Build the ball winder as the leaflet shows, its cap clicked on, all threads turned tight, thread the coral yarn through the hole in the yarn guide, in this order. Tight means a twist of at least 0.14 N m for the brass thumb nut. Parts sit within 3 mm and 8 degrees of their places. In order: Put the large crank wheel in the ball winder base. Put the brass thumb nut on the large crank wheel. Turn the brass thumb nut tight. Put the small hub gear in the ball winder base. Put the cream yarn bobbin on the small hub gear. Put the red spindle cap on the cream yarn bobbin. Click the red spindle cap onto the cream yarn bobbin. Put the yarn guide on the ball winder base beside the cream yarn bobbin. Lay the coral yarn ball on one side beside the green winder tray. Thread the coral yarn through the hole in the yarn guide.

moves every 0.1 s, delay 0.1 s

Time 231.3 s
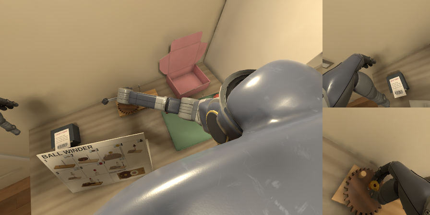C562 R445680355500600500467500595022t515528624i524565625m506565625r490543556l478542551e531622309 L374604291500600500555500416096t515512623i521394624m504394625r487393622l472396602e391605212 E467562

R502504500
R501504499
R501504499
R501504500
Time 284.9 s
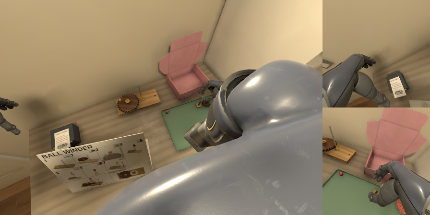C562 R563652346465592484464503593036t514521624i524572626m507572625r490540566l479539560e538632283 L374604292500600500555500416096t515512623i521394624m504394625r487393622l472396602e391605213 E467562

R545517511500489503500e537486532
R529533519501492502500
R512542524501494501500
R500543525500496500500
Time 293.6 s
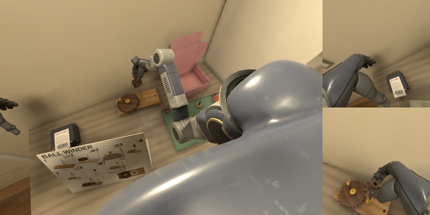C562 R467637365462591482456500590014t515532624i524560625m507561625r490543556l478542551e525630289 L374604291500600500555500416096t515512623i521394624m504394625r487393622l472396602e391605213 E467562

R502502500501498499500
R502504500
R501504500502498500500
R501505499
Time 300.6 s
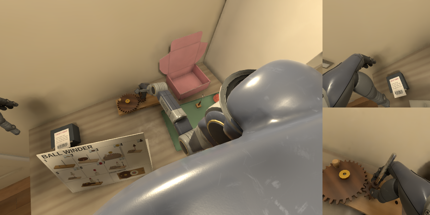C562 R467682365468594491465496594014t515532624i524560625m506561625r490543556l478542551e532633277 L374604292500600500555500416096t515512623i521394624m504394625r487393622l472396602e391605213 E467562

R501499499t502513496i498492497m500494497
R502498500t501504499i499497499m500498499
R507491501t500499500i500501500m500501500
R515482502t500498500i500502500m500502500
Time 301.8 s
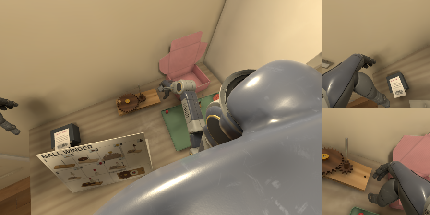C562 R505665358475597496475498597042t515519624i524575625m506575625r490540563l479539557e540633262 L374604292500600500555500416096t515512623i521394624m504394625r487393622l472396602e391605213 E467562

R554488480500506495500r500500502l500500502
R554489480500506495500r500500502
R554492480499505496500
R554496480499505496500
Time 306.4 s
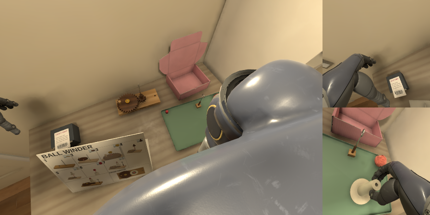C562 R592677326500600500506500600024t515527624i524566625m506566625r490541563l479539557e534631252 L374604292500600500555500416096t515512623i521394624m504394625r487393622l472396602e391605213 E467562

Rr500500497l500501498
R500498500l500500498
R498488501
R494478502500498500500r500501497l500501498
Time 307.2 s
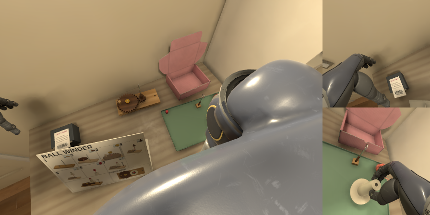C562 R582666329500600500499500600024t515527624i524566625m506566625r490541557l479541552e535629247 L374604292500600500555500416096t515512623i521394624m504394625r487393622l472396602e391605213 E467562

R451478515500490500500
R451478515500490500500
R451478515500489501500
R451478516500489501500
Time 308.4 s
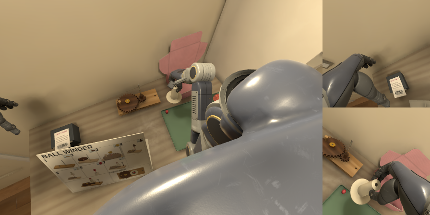C562 R515637350500600500452500588024t515527624i524566625m506566625r490542556l478542551e536633269 L374604292500600500555500416096t515512623i521394624m504394625r487393622l472396602e391605213 E467562

R451478515500489501500
R451478515500490501500
R451478515500490500500
R452480515501489500500
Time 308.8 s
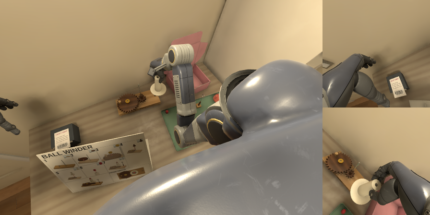C562 R492627357500600500438500579024t515527624i524566625m506566625r490542556l478542551e525630287 L374604292500600500555500416096t515512623i521394624m504394625r487393622l472396602e391605213 E467562

R453489515501490501500
R458499513500491501500
R471507509500493501500
R484512505501496501500
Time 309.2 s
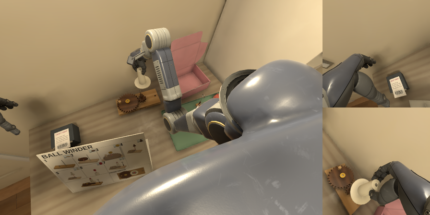C562 R471622364500600499427501568024t515527624i524566625m506566625r490542556l478542551e515624298 L374604291500600500555500416096t515512623i521394624m504394625r487393622l472396602e391605213 E467562

R494509501
hold
hold
hold
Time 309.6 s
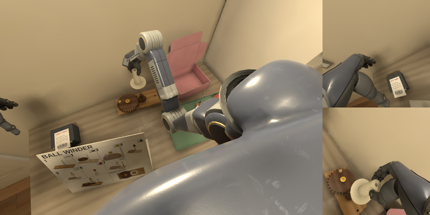C562 R467626365500600500424500565024t515527624i524566625m506566625r490542556l478542551e515624298 L374604291500600500555500416096t515512623i521394624m504394625r487393622l472396602e391605212 E467562

hold
hold
R501500500
R501502500
R502504500
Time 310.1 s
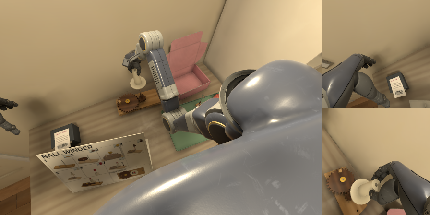C562 R467626365500600500424500565024t515527624i524566625m506566625r490542556l478542551e515624298 L374604291500600500555500416096t515512623i521394624m504394625r487393622l472396602e391605213 E467562

R502504499499500501500
R501504500
R501504500
R501504499
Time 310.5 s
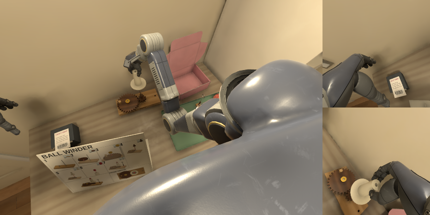C562 R467628365499600499424500565024t515527624i524566625m506566625r490542556l478542551e515625297 L374604291500600500555500416096t515512623i521394624m504394625r487393622l472396602e391605213 E467562

R501504499t501516496i498490497m501493498r500501500
R501504499
R502504499
R502503499
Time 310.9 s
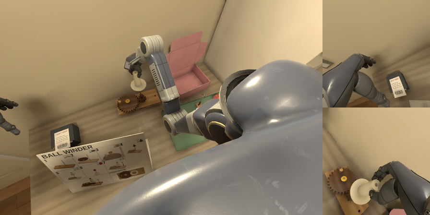C562 R467631365499600499424500565024t515526624i524565625m507566625r490543556l478542551e516625296 L374604291500600500555500416096t515512623i521394624m504394625r487393622l472396602e391605213 E467562

R501501500
hold
hold
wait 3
R502498499
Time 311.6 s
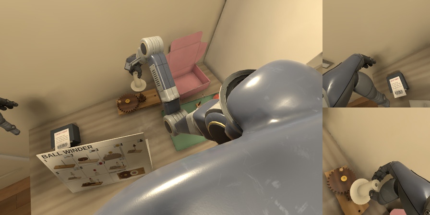C562 R467631365499600499424500565024t515526624i524565625m507566625r490543556l478542551e516626295 L374604291500600500555500416096t515512623i521394624m504394625r487393622l472396602e391605213 E467562

hold
R501499499
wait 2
R501511499
R501523499
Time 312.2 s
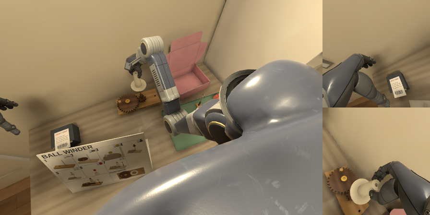C562 R467631365499600499424500565024t515526624i524565625m507566625r490543556l478542551e516626295 L374604291500600500555500416096t515512623i521394624m504394625r487393622l472396602e391605213 E467562

R502528499
R502529499
R501529499
R501526499
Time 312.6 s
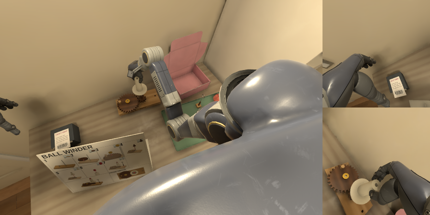C562 R467643365499600499424500565024t515526624i524565625m507566625r490543556l478542551e520628290 L374604291500600500555500416096t515512623i521394624m504394625r487393622l472396602e391605213 E467562

R501523499
R501520500
R502515500
R502510499
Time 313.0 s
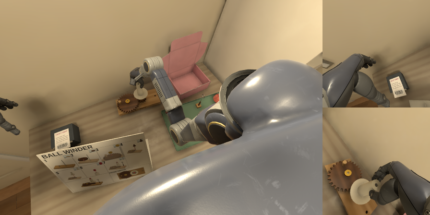C562 R467654365499600499424500565024t515526624i524565625m507566625r490543556l478542551e523630287 L374604291500600500555500416096t515512623i521394624m504394625r487393622l472396602e391605213 E467562

R501505499
hold
hold
Rt502512497i499493498m499495498
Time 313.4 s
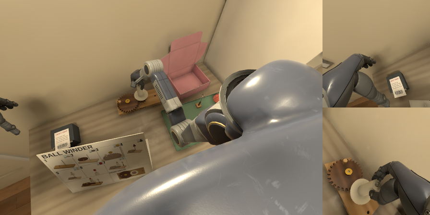C562 R467657365499600499424499565024t515527624i524565625m507566625r490543556l478542551e524630286 L374604292500600500555500416096t515512623i521394624m504394625r487393622l472396602e391605213 E467562

Rt501504499i500498499m500498499
Rt500499500i500501500m500501500
Rt500498500i500502500m501502500
Rt500497500i500503500m500503500
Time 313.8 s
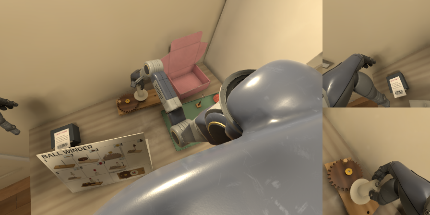C562 R467657365499600499424500565027t515525624i524567625m507567625r490543556l478542551e524630286 L374604292500600500555500416096t515512623i521394624m504394625r487393622l472396602e391605213 E467562

Rt500496500i500504500m500504500
Rt500492500i500508500m500509500r500498503l501498502
Rt500494500m500507500r500498506l500499503
Rr500500505l501498506
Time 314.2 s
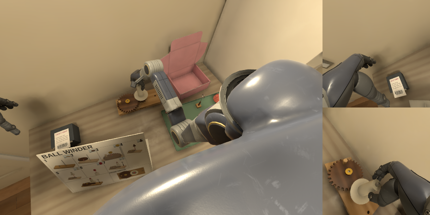C562 R467657365499600499424500565039t515519624i524573625m507574625r490542558l478541552e524630286 L374604292500600500555500416096t515512623i521394624m504394625r487393622l472396602e391605213 E467562

Rt500499500m499501500r500500503l500499503
Rr500500502l501498503
R501496500r500500502l500499503
R501492500r500500502
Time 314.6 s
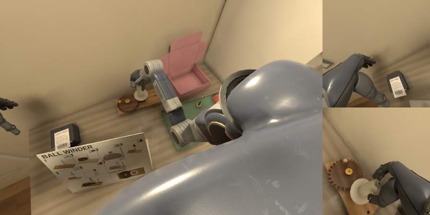C562 R467657365499600499424500565044t515517624i524576625m506576625r490541562l479539557e524630286 L374604292500600500555500416096t515512623i521394624m504394625r487393622l472396602e391605213 E467562

R501484500r500500502
R501478499
R501479499r500499501
R501484500r500499501
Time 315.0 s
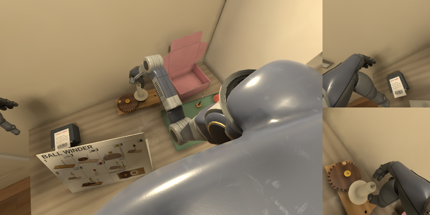C562 R467649365499600499424499566044t515517624i524576625m506576625r490541565l478539559e522629288 L374604291500600500555500416096t515512623i521394624m504394625r487393622l472396602e391605213 E467562

R501491500l501500501
Rr500500501
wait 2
Rt500499500i500502500
Rt500493501i498509501m499491497
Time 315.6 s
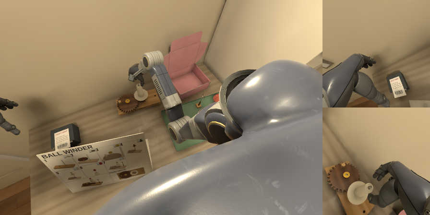C562 R467646365499600499424500565044t515517624i524576625m506576625r490540566l479539560e521629289 L374604291500600500555500416096t515512623i521394624m504394625r487393622l472396602e391605213 E467562

Rt500483501i495519501m499475480
Rt500476499i494524499m500469459
Rt500478498i494520497m501480460
Rm501492474
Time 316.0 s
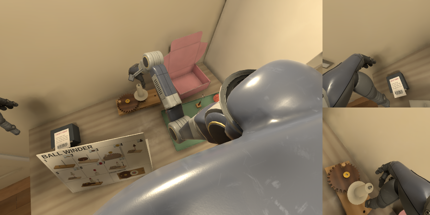C562 R467646365499600499424500565060t515498625i519598626m505546595r490540566l479539560e521629289 L374604291500600500555500416096t515512623i521394624m504394625r487393622l472396602e391605213 E467562

Ri497504499m501499488
Rm500499494
Rm500500496
hold
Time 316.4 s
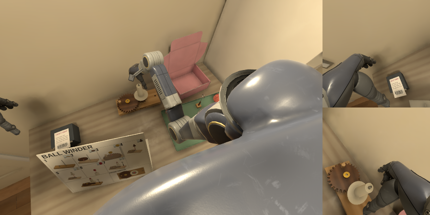C562 R467646365499600499424500565071t515488623i515605624m506544576r490540566l479539560e521629289 L374604291500600500555500416096t515512623i521394624m504394625r487393622l472396602e391605213 E467562

R507500501500499500500t500508501i500493501
R519500504500496500500t500511501i500488501
R532499508500494500500t500513501i500488501
R543499512500492500500t500512500i500493499e503499506
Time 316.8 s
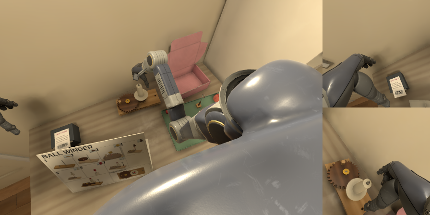C562 R472646367499600499422500562057t515497624i515594627m506544575r490540566l479539560e522629290 L374604292500600500555500416096t515512623i521394624m504394625r487393622l472396602e391605213 E467562

R550500513500490500500t500512500i500492499
R552502512500488500500t500513500i500491500
R548511503500485500500t500512500i500489500
R539523489501481500500t500511500i500488500
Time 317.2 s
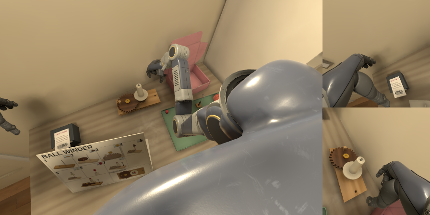C562 R494647372499600499413500549037t515512624i515583626m506544575r490540566l479539560e525628293 L374604291500600500555500416096t515512623i521394624m504394625r487393622l472396602e391605213 E467562

R528533477501479500500t500509500i500489500
R518538470500479500500t500501500i500497500
R511540466500478499500t501507499i501492499m500500498r500500498l500501498
R509541465500478499500t500503500i500498500m500500499r500499500l500501500
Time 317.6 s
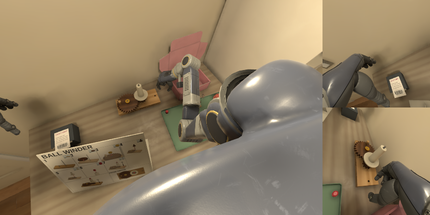C562 R505663362499600499402499519023t515520624i515573626m506544574r490540566l479539560e530631288 L374604291500600500555500416096t515512623i521394624m504394625r487393622l472396602e391605213 E467562

R510539467500479500500t500505499i500493499r500500499l500500499
R510536470501481500500t499500500i499501500m500500501r500500501l500500501
R508530475501484500500t500499500
R505521482500489500500
